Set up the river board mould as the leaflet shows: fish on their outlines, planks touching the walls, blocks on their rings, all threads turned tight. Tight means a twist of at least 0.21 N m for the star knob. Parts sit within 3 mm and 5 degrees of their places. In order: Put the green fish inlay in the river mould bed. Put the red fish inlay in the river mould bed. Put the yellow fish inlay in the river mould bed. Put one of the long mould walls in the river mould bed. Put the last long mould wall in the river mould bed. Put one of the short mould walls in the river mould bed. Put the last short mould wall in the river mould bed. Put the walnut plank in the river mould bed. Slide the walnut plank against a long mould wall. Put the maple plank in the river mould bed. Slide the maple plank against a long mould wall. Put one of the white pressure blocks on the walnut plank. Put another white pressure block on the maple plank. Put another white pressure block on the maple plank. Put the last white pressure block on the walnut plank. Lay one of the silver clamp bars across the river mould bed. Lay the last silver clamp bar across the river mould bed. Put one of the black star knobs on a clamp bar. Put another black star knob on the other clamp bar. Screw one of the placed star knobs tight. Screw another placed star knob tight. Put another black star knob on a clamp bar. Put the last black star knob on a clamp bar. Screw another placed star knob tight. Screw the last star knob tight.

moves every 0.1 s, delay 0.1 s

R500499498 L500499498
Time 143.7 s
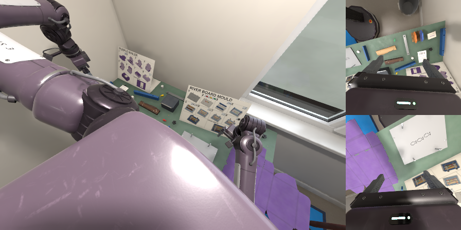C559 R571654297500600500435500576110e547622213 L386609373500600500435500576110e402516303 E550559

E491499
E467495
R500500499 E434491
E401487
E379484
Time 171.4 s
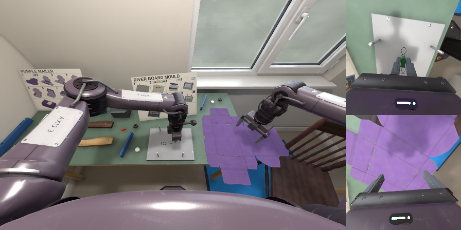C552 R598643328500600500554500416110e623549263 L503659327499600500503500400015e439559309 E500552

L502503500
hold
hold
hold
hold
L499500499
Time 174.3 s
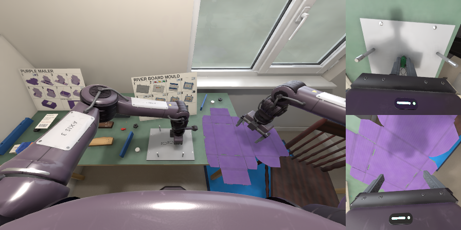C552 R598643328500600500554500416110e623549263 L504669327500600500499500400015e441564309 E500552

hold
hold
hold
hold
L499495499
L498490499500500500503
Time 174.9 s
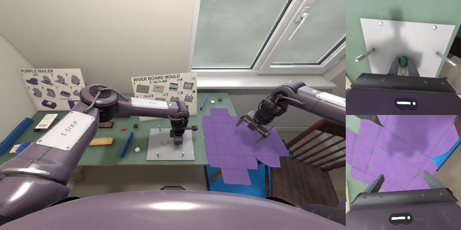C552 R598643328500600500554500416110e623549263 L504669327500600500499500400024e441564309 E500552

L494480500500499500500
L487472502500498500500
L473474505500496500500
L459482509500494500500
L449491512500493500500
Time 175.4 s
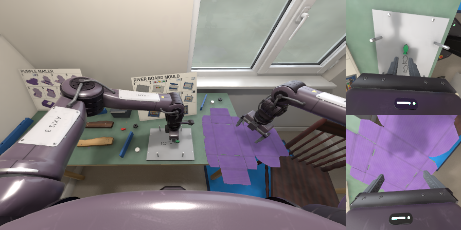C552 R598643328500600500554500416110e623549263 L493657330500600500504500400027e429557309 E500552

L444497513500492500500
L442499513500491500500
L442500513500491500500
L442500513500492500500
L442499513500492500500
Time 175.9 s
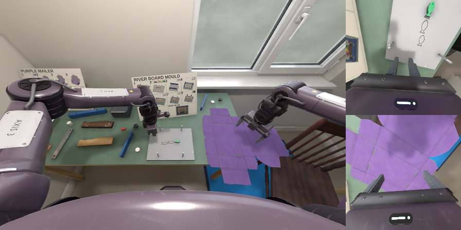C552 R598643328500600500554500416110e623549263 L462657337500600500520500402027e406554301 E500552

L442499513500491500500
L442499513500491500500e476494486
L442500513500491501500
L443500514500491501500
L445504513500492500500
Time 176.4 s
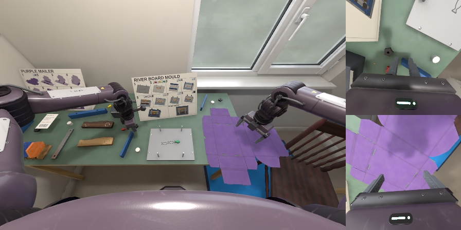C552 R598643328500600500554500416110e623549263 L431657345500600500537500407027e392552292 E500552

L450508511500493500500
L460515508500494500500
L471518506501496500500
R500499499 L483514503501497500500
L492507501
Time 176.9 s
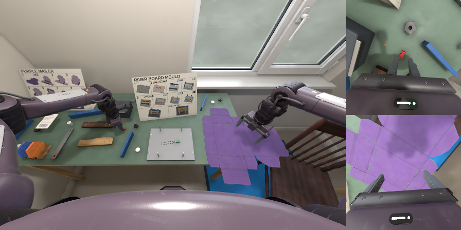C552 R598643328500600500554500416110e624549263 L411665350500600500546500411027e390556289 E500552

hold
L499500499
hold
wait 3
L501499499
hold
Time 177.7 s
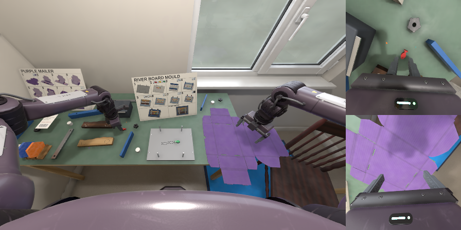C552 R598643328500600500554500416110e623549263 L411665350500600500546500411027e390556289 E500552

hold
hold
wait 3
L500502499500507500500
L501504500500514500500
L501505500500517500500
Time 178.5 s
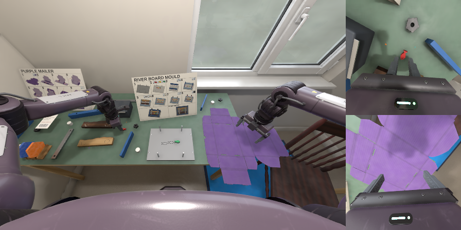C552 R598643328500600500554500416110e623549263 L411666350500600500536500407027e390557290 E500552

L501505500500517500500
L501505500500517500500
L501505500500516500500
L500508499500510500500
L500510499
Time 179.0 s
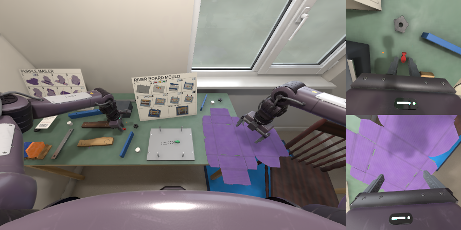C552 R598643328500600500554500416110e623549263 L411670350500600500509500400027e392557292 E500552

L500508499500500500500
L499504499
L499501499
hold
L500499499500500500485
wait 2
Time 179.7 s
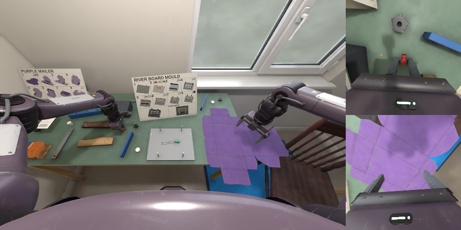C552 R598643328500600500554500416110e623549263 L412673351500600500509500400027e394559293 E500552

hold
hold
hold
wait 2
L500495498
L500489498500499500500
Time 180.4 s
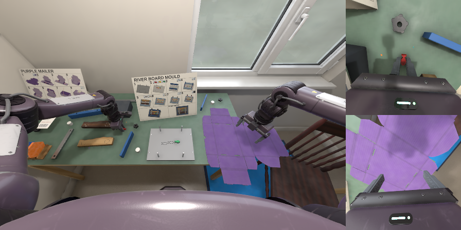C552 R598643328500600500554500416110e623549263 L412672350500600500509500400015e393558292 E500552

L503478498500496500500
L507469496500491500500
L515470493500481500500
L523479490500472500500
L528489489500466500500
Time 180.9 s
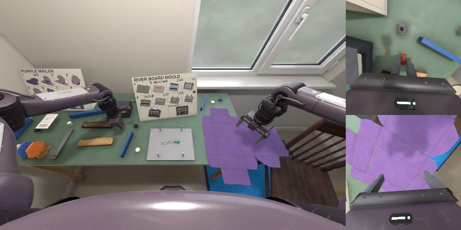C552 R598643328500600500554500416110e623549263 L417660349500600500530500405015e390553289 E500552

L530496488500463500500e505504505
L531500488500463500500
L531500488500462500500
L531499487500462500500
L531499487500462500500
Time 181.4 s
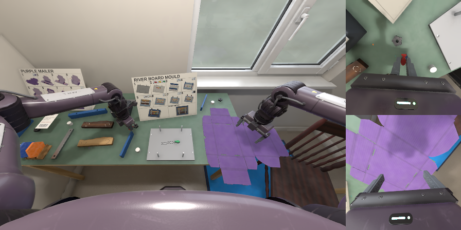C552 R598643328500600500554500416110e623549263 L433658343500600500584500446015e392557291 E500552

L530500488500462500500
L530500488500462500500
L531500488500462500500
L531500488500462500500e514507509
L531499488500462500500
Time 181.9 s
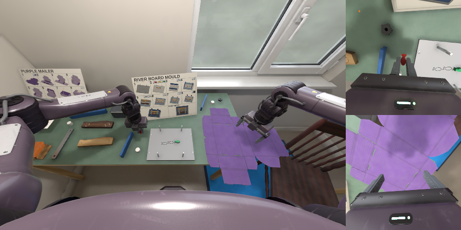C552 R598643328500600500554500416110e623549263 L451658337500600500599501516015e398562295 E500552

L530499487500462500500e518505511
L530500487500462500500e518501511
L531499488500461500500e521500512
L531499488500461500500e523500512
L530500488501462500500e524497512
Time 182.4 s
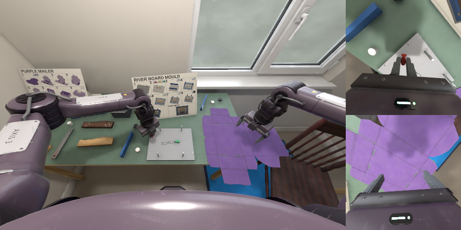C552 R598643328500600500554500416110e623549263 L468658331500600499563501578015e408563301 E500552

L528500488501464500500e522499510
L527500489500466500500e523501509
L521502491500472500500e519499507
L515504493500479499500e516502505
L509505495500487499500
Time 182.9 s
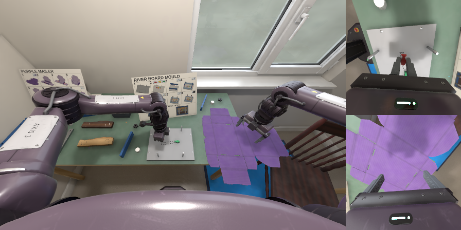C552 R598643328500600500554500416110e623549263 L482659325499600500508500600015e417563305 E500552

L504506497500494500500
L500504499
hold
hold
hold
hold
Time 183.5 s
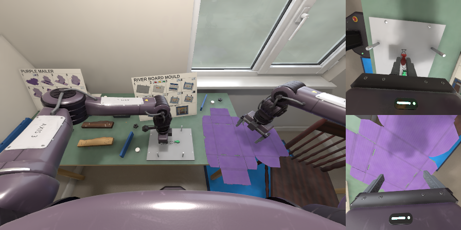C552 R598643328500600500554500416110e623549263 L484661325499600500499500600015e419564306 E500552

hold
hold
L498499499
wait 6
L499505499500499499500
L499510499501498499500
L499514499501498500500
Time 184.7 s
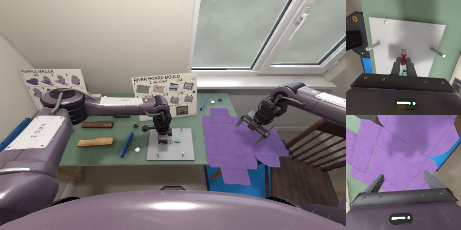C552 R598643328500600500554500416110e623549263 L484663325500600500498500600015e418566305 E500552

L499514499
L500513499
L500509500
L499505499
L499502499500499499500
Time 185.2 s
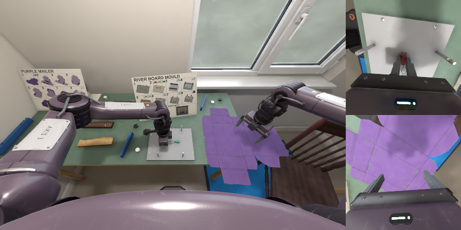C552 R598643328500600500554500416110e623549263 L484669325500600500497500600015e420569305 E500552

L499501499
hold
hold
L499501499500500500509
hold
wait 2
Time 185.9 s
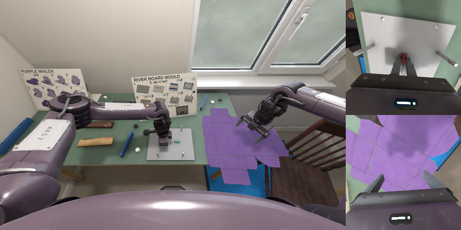C552 R598643328500600500554500416110e623549264 L484670325500600500496500600018e420569305 E500552

L499499499
hold
hold
hold
L499495499
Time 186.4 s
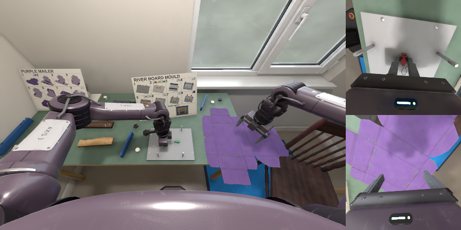C552 R598643328500600500554500416110e623549263 L484670325500600500496500600024e419569305 E500552

L499489497
L499476489
L499464481e492482501
L499458475e494468503
L500460472e499459504
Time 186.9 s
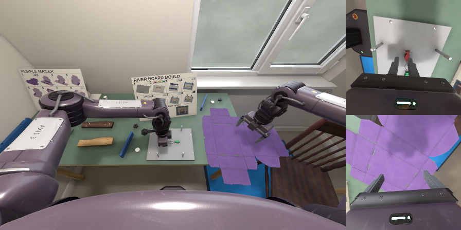C552 R598643328500600500554500416110e623549263 L484658319501600501496499600024e416560305 E500552

L499472479e502468503
L499485489e501481501
L498494496
hold
hold
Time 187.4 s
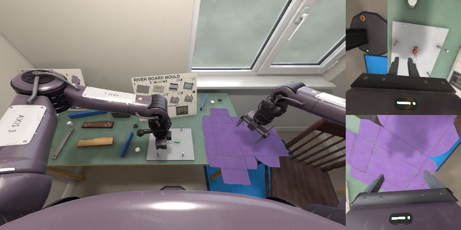C552 R598643328500600500554500416110e623549264 L484647312500600500496500600024e415550306 E500552

hold
hold
B505501500
B513504500
L499500501 B523507501
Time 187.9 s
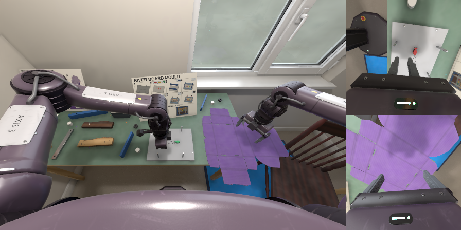C552 R598643329500600500554500416110e622549265 L484647313500600501496499600024e415551307 E500552

B531509501
B538511501
B543512501
B546513501
B546513501
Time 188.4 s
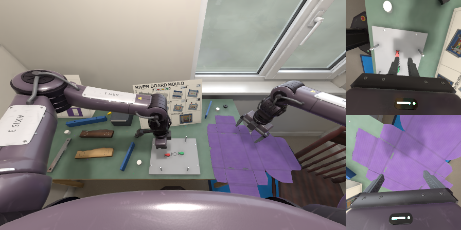C552 R598643329500600500554500416110e623549264 L484647312500600500496500600024e416550306 E500552

B545513501
B542512501
B537511501
B530509501
B522507501
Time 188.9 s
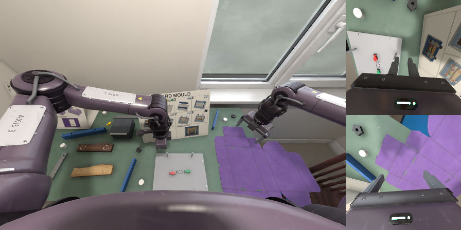C552 R598643328500600500554500416110e623549262 L484647311500600500496500600024e416550304 E500552

B513504500
hold
hold
hold
hold
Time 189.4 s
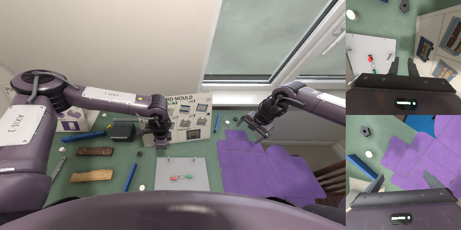C552 R598643328500600500554500416110e623549263 L484647312500600500496500600024e415550306 E500552

hold
hold
hold
hold
L496495500500502500503
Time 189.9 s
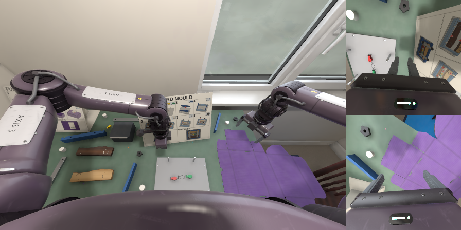C552 R598643328500600500554500416110e623549263 L484647312500600500496500600024e416550305 E500552

R499499499 L491490503500505500500
L479479508500511500500e483478492
L466468513500518500500e474463485
L454461517500524500500
L447460520500528500500e464466471
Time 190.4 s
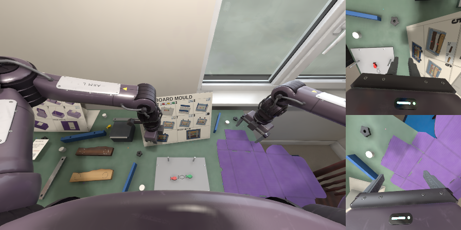C552 R598643328500600500554500416110e623549263 L470634318500600500522500597027e403537298 E500552

L445468521500530500500e469470470
L445477523500531501500e472480472
L445488523500531501500e477492477
L445497523500531500500e481500481
L444505522500531500500e483507485
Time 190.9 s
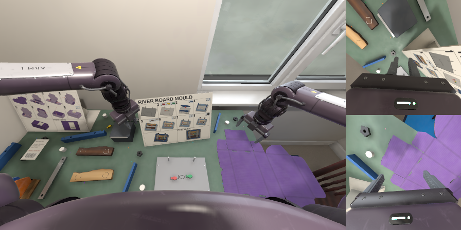C552 R598643328500600500554500416110e623549264 L440624331501600500572500569027e388529283 E500552

L444512522501531501500e488509490
L444523522501531501500e492512496
L445531523501531500500e494520501
L445537523501531500500e495529504
L446538522501531501500e499530507
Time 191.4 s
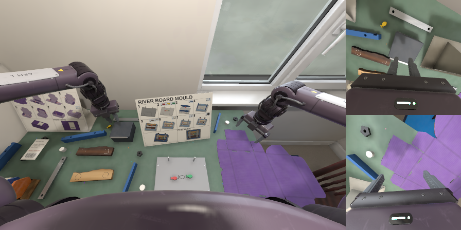C552 R598643328500600500554500416110e623549264 L410637344501600500598499518027e383538280 E500552

L448538520501529501500e504529511
L454538519501527500500e508528514
L464538515501521500500e513527516
L475536511501515501500e514525517
L487531506501509501500e512523514
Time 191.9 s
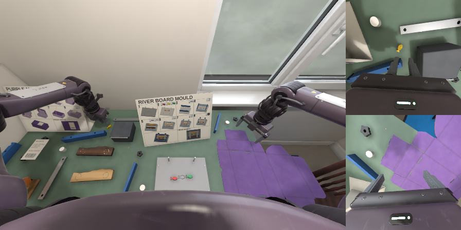C552 R598644328500600500554500416110e624549263 L387658352500600500597500475027e387553286 E500552

L496524502501505500500
L500514500
L500506500
L501502499
hold
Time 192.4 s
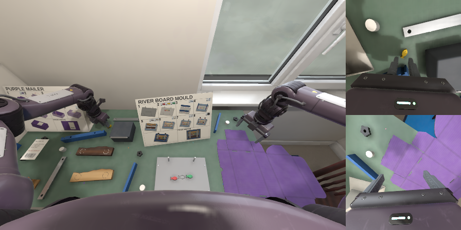C552 R598643328500600500554500416110e624549263 L385665353500600500596500471027e389557288 E500552

hold
hold
hold
hold
L501499499
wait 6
L501502500500506500500
L502504502500511500500
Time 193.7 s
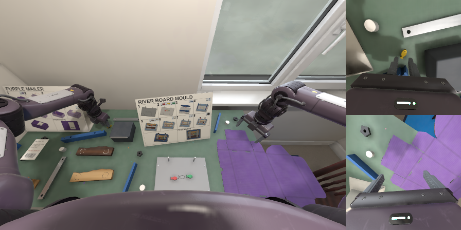C552 R598643328500600500554500416110e623549263 L386666354500600500594500467027e389557289 E500552

L502505504500513500500
L501504504500514501500
L502504503500514501500e509509507
L501505502500513500500
L501508500500508500500
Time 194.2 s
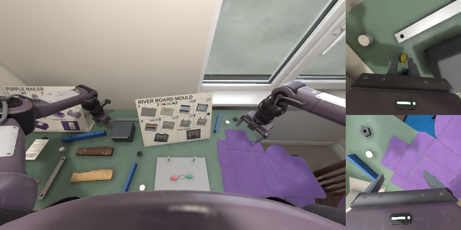C552 R598643328500600500554500416110e623549263 L386669356500600500583500444027e393560291 E500552

L501510500
L500508499500500500500
L500504499
hold
hold
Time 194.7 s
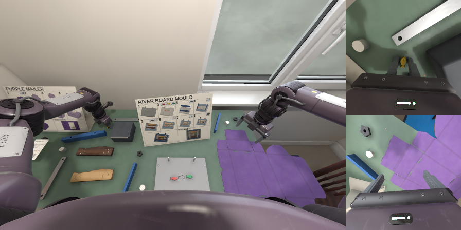C552 R598643328500600500554500416110e623549263 L387673356500600500582500442027e395563293 E500552

L500499498500500500485
hold
hold
hold
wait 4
L500495499
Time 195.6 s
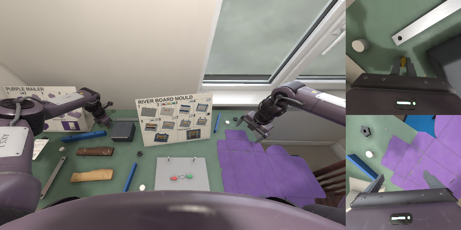C552 R598643328500600500554500416110e623549263 L387673356500600500582500442015e395563293 E500552

L500489499
L500477498
L502466497
L509458493500502500500
L518456487500504500500
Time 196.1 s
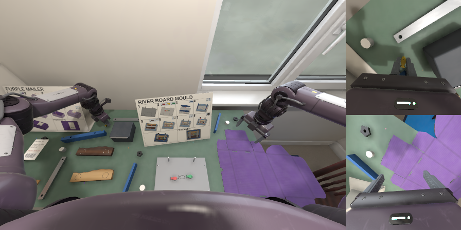C552 R598643328500600500554500416110e624549263 L388661356500600500581500442015e389554289 E500552

L531456479500507500500
L542456472499509500500
L549458467499511500500
L551463466500511500500
L552474466499511499500e498488495
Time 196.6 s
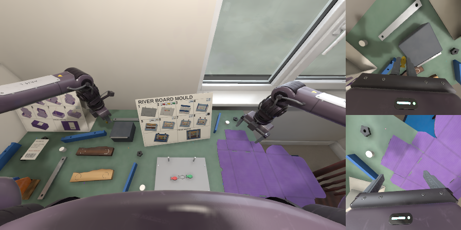C552 R598643328500600500554500416110e623549263 L408638343499600501571501430015e380543278 E500552

L552486465499512499500e504491503
L552495465499512500500e507494508
L552499466499511500500
L552500466499511499500e515494517
L552500465500512499500e522488521
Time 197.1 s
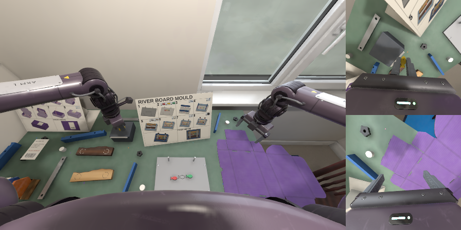C552 R598643328500600500554500416110e623549264 L437632325499600500554501416015e384539282 E500552

L552500465500512500500e526490525
L551500466499512500500e529495527
L551500466499512499500e535499528
L551502466500511499500e539499528
L551510466500511499500
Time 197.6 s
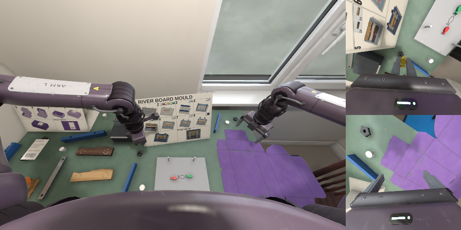C552 R598643328500600500554500416110e623549264 L465632307499600500534500406015e401535296 E500552

L551519466500512500500
L551528466500512500500
L550535466500511499500
L548539467499511499500
L544537470500510499500
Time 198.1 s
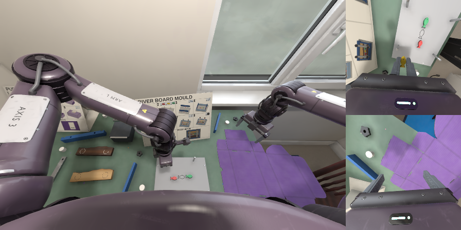C552 R598643328500600500554500416110e623549263 L494647289499600500512500401015e435547310 E500552

L536531475500508499500
L526525481500506499500e532525497
L514516489501504499500
L506507495
hold
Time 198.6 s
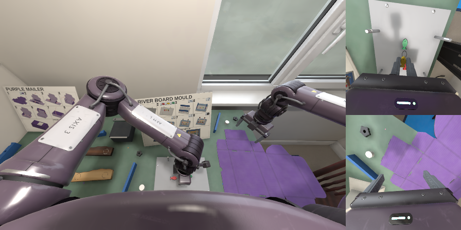C552 R598643328500600500554500416110e622549264 L509660279500600500500500400015e451558309 E500552

L500500499
hold
hold
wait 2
L498500499
L498500500
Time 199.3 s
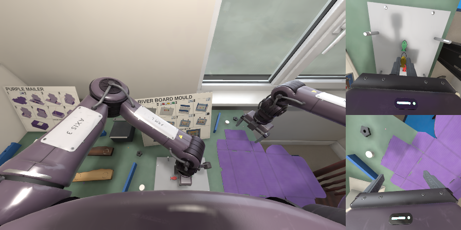C552 R598643328500600500554500416110e623549264 L509661279500600500500500400015e451558309 E500552

hold
hold
L499499499
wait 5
L498505498500499500500
L497511497500497500500
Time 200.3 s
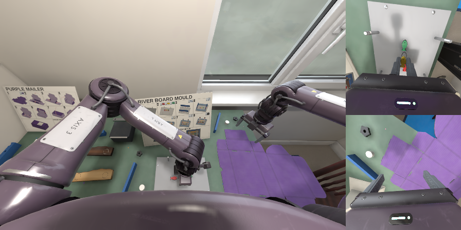C552 R598643328500600500554500416110e623549264 L509662279500600500501500400015e451559309 E500552

L497514497500497500500
L498515498500498500500
L499513498
L499509499
L499505499
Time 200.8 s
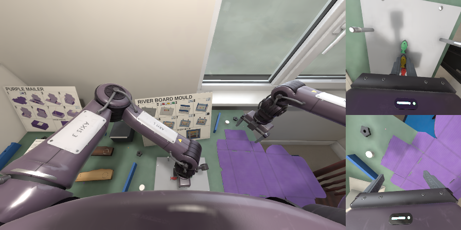C552 R598643328500600500554500416110e623549264 L508669278500600500504500400015e452563308 E500552

L499503499
hold
hold
L499501500500499500509
hold
L499501500500500500500
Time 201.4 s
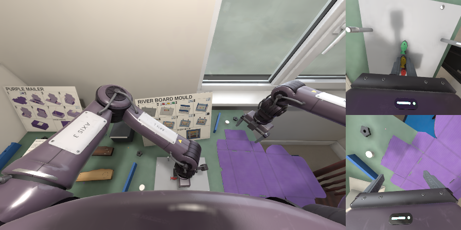C552 R598643329500600500554500416110e623549264 L509669278500600500505500400015e452564308 E500552

hold
hold
hold
hold
hold
L499495499
